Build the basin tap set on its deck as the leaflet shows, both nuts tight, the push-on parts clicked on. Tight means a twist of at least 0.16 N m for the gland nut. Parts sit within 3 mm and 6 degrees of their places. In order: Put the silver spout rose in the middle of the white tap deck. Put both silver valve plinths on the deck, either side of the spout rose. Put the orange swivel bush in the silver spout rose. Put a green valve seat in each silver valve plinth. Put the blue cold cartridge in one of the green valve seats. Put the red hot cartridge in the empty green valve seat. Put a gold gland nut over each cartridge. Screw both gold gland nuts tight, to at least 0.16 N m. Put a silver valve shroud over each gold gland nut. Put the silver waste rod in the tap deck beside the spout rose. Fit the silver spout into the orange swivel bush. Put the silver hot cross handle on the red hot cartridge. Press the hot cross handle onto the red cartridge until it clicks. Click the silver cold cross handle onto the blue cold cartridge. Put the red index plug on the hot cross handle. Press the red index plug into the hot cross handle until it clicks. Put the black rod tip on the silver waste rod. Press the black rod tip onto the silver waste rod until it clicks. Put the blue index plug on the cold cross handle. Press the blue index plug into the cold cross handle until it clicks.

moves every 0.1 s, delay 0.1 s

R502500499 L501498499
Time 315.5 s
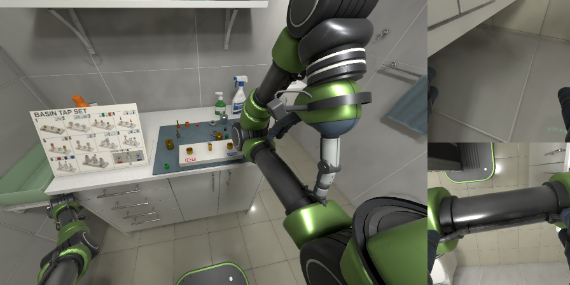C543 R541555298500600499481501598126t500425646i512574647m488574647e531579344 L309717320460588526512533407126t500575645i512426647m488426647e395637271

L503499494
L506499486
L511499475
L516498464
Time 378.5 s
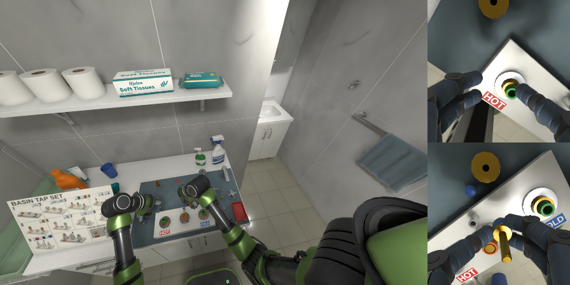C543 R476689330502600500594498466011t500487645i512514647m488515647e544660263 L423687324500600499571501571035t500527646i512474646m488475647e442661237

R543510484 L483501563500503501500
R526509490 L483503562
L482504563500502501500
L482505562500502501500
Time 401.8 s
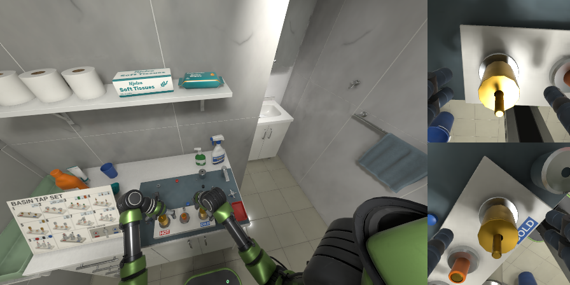C543 R489695325500600500580500440100t500441646i512558647m488558647e557661248 L435695316500600500599500517099t500559646i512442647m488443647e444661234

R526499495500495500500 L486497492500482500500
R521499503500496500500 L483497491500482500500
R519500506500496500500t500504500 L482498490500483500500
R520500503500496500500t500506501 L487498487501487500500
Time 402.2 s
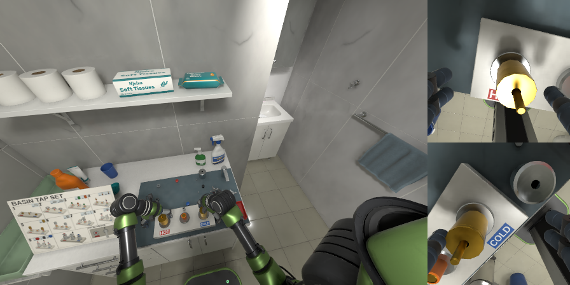C543 R497695323500600500583500444105t500435645i512558647m488558647e559661244 L430694314500600500593500536099t500559646i512442647m488443647e445661231

R521500498500496500500t500508501 L494499483
R521500493500496499500t500508501 L498499480501496500500
R520500489500495499500t500509501 L497499479500498500500t500495501
R517500485500495499500t500509502 L493499479t500493501
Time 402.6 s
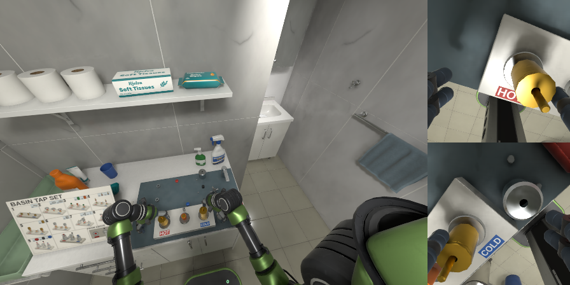C544 R503695323500600500585500447103t500438645i512558647m488558647e559660240 L427694309501600500590499544105t500564644i512442647m488443647e447661225

R513500481500494500500 L488499482500499501500t500492501
R508499479500495500500t500502501 L483500486t500491502
R504500478500495500500t500497500 L480500490500498500500t500491502
R496500480500496500500t500496499 L478500495500498500500
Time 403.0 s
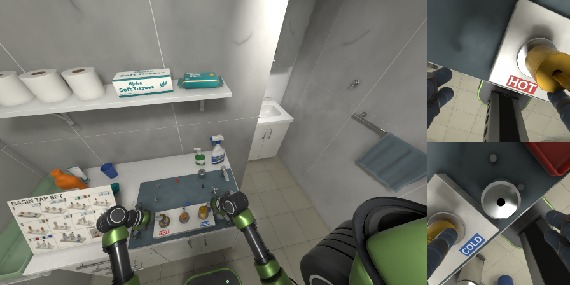C543 R507695320500600500588500452095t500445646i512558647m488558647e561659237 L425694305500600500589500545102t500562645i512442647m488443647e448661224

R488500482500496500500t500496499 L477500499t500495501
R482500488500496500500 L477500504
R478500492499496500500 L478500509500499500500t500503499
R478500499500496500500 L484500516500498500500t500504499
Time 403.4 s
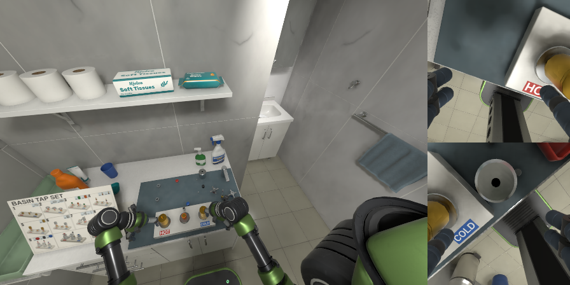C543 R504695313500600500590500457100t500441645i512558647m488558647e565659235 L417694304501600500589499547095t500554647i512442647m488443647e447661228

R478500504500496500500 L491499521t500504499
R481499510500495500500 L500500523
R484499514500495500500 L507500523500499501500
R489499518500496500500 L513499519t500501500
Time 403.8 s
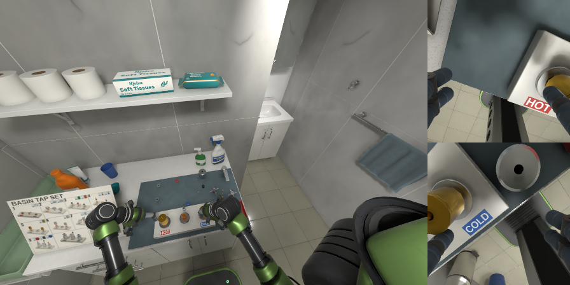C543 R497695315500600500592500461099t500442645i512558647m488558647e562660241 L414695311501600500588499548099t500558646i512442647m488443647e444661233

R493500520500496500500t500499500 L518499515500498500500
R499500521500497500500 L521499509
R503500521500497500500 L522499504
R508499519500497500500 L522499499500499500500
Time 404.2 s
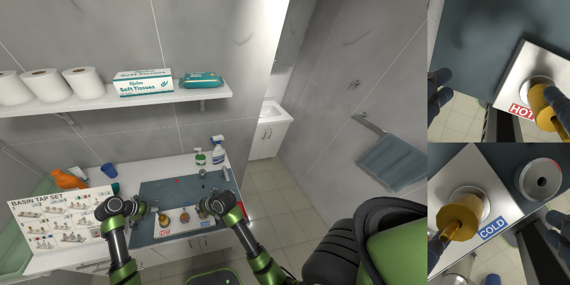C543 R495695320500600500594500465101t500439645i512558647m488558647e559661245 L419694316500600500587500550098t500558646i512442647m488443647e444661234

R511499517500496501500t500502501 L522499493500499500500
R515499514500496501500t500503501 L521500488t500502500
R517499511501496500500t500504501 L518499483500500500500t500501500
R519500506501496500500t500506501 L513499480500500500500t500499500
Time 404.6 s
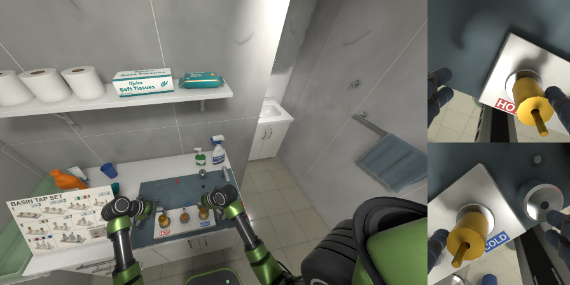C544 R498695326500600500595500470104t500437645i512558647m488558647e556661248 L426694314500600500586500551102t500562645i512442647m488443647e446661228

R520500502500496500500 L508499479t500497500
R521500499500496500500t500507501 L503500478500499500500t500495501
R521500495500495499500t500508501 L499500479t500493501
R521500489500495499500t500509501 L495500479500499500500t500492501
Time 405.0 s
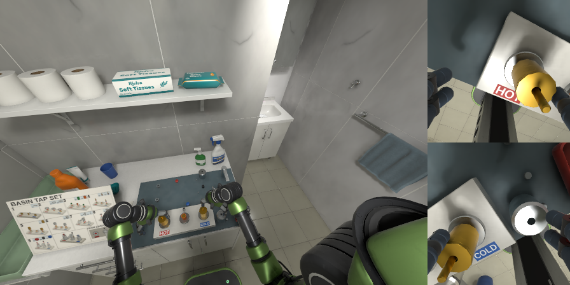C543 R502695328499600500596501473104t500437645i512558647m488558647e555661247 L428694309500600500586500552105t500565644i512442647m488443647e448661224

R519500485500495499500 L490500481500499500500t500491502
R515500481500495500500 L485500483500498500500t500490502
R510500479500495500500t500498500 L481500487t500490502
R501500479500495500500t500496500 L477500492t500491501
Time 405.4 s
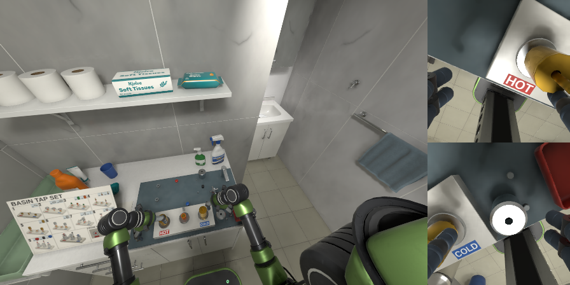C543 R508695325500600500597500477095t500446646i512558647m488558647e556661244 L426695304500600500585500552102t500562645i512442647m488443647e449661221

R493501479500495500500 L476500497500498500500
R486500483500496500500t500497500 L475500501500498500500t500499500
R482500487500496500500 L477500506500498500500t500504500
R479499493500496500500 L483499513t500505500
